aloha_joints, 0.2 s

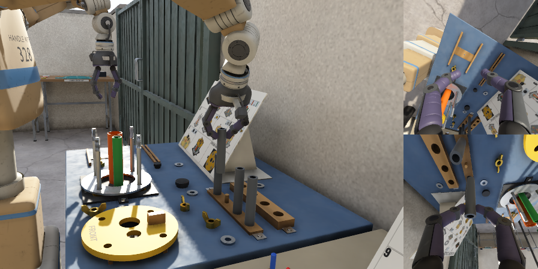R joints 107 30 -122 74 -43 34 -23, 517 -197 184, 10 46 -88, -98 20 0, 14, tips 0 -16 145, 0 15 146. L joints 129 47 -118 130 -74 20 20, 307 300 221, 0 0 -100, 86 50 0, 38, tips 0 28 146, 0 -27 146. Torso joints 548. Base. Camera 182 -869 367, 38 89 -24, 92 -38 3
[2.250, 0.816, -2.063, 2.277, -1.297, 0.343, 0.353, 0.30, 0.000, 0.028, 0.146, 0.000, -0.027, 0.146, 1.869, 0.524, -2.126, 1.283, -0.757, 0.594, -0.399, 0.11, 0.000, -0.016, 0.145, 0.000, 0.015, 0.146, 0.548, 0.000, 0.000, 0.000]

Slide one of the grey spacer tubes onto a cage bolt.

[2.252, 0.816, -2.062, 2.278, -1.298, 0.345, 0.353, 0.30, 0.000, 0.028, 0.146, 0.000, -0.027, 0.146, 1.981, 0.513, -2.129, 1.449, -0.763, 0.620, -0.366, 0.00, 0.000, 0.003, 0.136, 0.000, -0.014, 0.130, 0.547, 0.000, 0.000, 0.000]
